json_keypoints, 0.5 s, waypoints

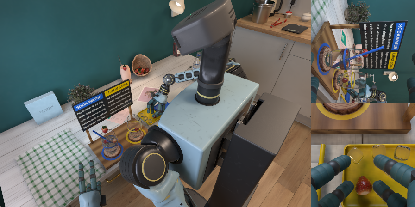R 448 -174 56, 7 60 -80, 99 -11 0, 26, tips 18 -22 131, 19 20 131, -19 20 131, -19 -20 131. L 312 308 166, 86 -51 -7, 3 -8 100, 112, tips 19 66 131, 19 -66 131, -19 -66 131, -19 66 131. Base. Camera -126 384 823, 53 -54 -65, -73 -68 -4
{"right": {"points": [440.4, -245.8, 151.7, 425.4, -171.7, 55.7, 471.0, -176.6, 55.8], "thumb": [18.4, -21.9, 130.7], "index": [18.6, 20.2, 130.6], "middle": [-18.6, 20.1, 130.6], "ring": [-18.6, -20.3, 130.6]}, "left": {"points": [209.0, 369.1, 174.5, 314.3, 303.0, 231.8, 309.9, 313.4, 100.6], "thumb": [18.6, 66.1, 131.1], "index": [18.6, -66.1, 131.0], "middle": [-18.6, -66.1, 131.0], "ring": [-18.6, 66.1, 131.0]}, "base": [0.0, 0.0, 0.000]}

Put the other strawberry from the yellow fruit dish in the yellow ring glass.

{"right": {"points": [442.8, -246.4, 135.0, 426.9, -172.3, 38.9, 474.6, -177.5, 39.0], "thumb": [18.4, -22.2, 131.2], "index": [18.6, 22.2, 131.2], "middle": [-18.6, 22.1, 131.2], "ring": [-18.6, -22.2, 131.2]}, "left": {"points": [209.0, 368.9, 174.5, 314.2, 302.8, 231.9, 309.9, 313.3, 100.7]}, "base": [-0.2, -0.2, 0.000]}
